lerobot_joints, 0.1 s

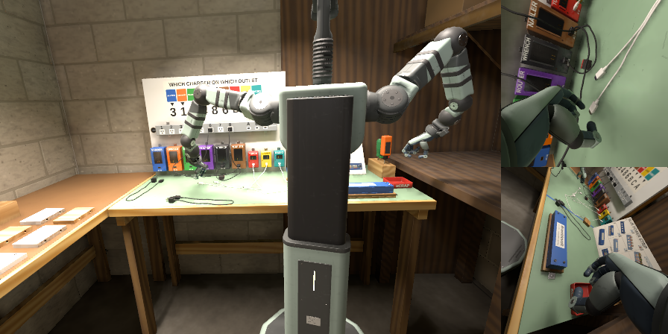R joints 152 36 -46 117 -37 -34 -103, 333 -378 174, 0 0 -100, 42 91 0, 14, tips 14 21 90, 14 58 91, 5 37 62, -9 33 55. L joints 145 67 -60 90 -41 5 -81, 275 643 52, 2 31 -95, -100 5 0, 17, tips 14 -19 90, 14 -60 92, 6 -37 63, -8 -34 55. Torso joints 829. Base. Camera -885 -40 447, 92 31 -25, 30 -95 -5
{"right_j1.pos": 152.3, "right_j2.pos": 35.5, "right_j3.pos": -45.9, "right_j4.pos": 116.9, "right_j5.pos": -36.7, "right_j6.pos": -33.7, "right_j7.pos": -103.5, "right_grip.pos": 17, "right_thumb_x.pos": 14.0, "right_thumb_y.pos": 20.7, "right_thumb_z.pos": 90.3, "right_index_x.pos": 14.2, "right_index_y.pos": 58.1, "right_index_z.pos": 91.3, "right_middle_x.pos": 5.1, "right_middle_y.pos": 36.7, "right_middle_z.pos": 62.2, "right_ring_x.pos": -8.7, "right_ring_y.pos": 33.5, "right_ring_z.pos": 55.4, "left_j1.pos": 145.4, "left_j2.pos": 66.8, "left_j3.pos": -60.4, "left_j4.pos": 90.1, "left_j5.pos": -40.8, "left_j6.pos": 5.3, "left_j7.pos": -81.3, "left_grip.pos": 21, "left_thumb_x.pos": 14.3, "left_thumb_y.pos": -18.7, "left_thumb_z.pos": 90.4, "left_index_x.pos": 14.1, "left_index_y.pos": -59.7, "left_index_z.pos": 91.6, "left_middle_x.pos": 5.5, "left_middle_y.pos": -37.0, "left_middle_z.pos": 62.5, "left_ring_x.pos": -8.2, "left_ring_y.pos": -33.6, "left_ring_z.pos": 55.4, "t1.pos": 829.1, "forward.pos": 0.0, "left.pos": 0.0, "turn_left.pos": 0.0}

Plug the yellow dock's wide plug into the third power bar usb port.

{"right_j1.pos": 152.3, "right_j2.pos": 35.5, "right_j3.pos": -45.9, "right_j4.pos": 116.9, "right_j5.pos": -36.7, "right_j6.pos": -33.7, "right_j7.pos": -103.4, "right_grip.pos": 18, "right_thumb_x.pos": 14.1, "right_thumb_y.pos": 20.1, "right_thumb_z.pos": 90.7, "right_index_x.pos": 14.3, "right_index_y.pos": 57.6, "right_index_z.pos": 91.3, "right_middle_x.pos": 5.1, "right_middle_y.pos": 36.8, "right_middle_z.pos": 62.3, "right_ring_x.pos": -8.7, "right_ring_y.pos": 33.4, "right_ring_z.pos": 55.5, "left_j1.pos": 143.9, "left_j2.pos": 68.4, "left_j3.pos": -57.3, "left_j4.pos": 91.2, "left_j5.pos": -39.7, "left_j6.pos": 11.0, "left_j7.pos": -87.5, "left_grip.pos": 21, "left_thumb_x.pos": 14.3, "left_thumb_y.pos": -18.5, "left_thumb_z.pos": 90.4, "left_index_x.pos": 14.1, "left_index_y.pos": -59.7, "left_index_z.pos": 91.6, "left_middle_x.pos": 5.5, "left_middle_y.pos": -37.0, "left_middle_z.pos": 62.2, "left_ring_x.pos": -8.2, "left_ring_y.pos": -33.5, "left_ring_z.pos": 54.7, "t1.pos": 829.0, "forward.pos": 0.1, "left.pos": 0.0, "turn_left.pos": 0.0}
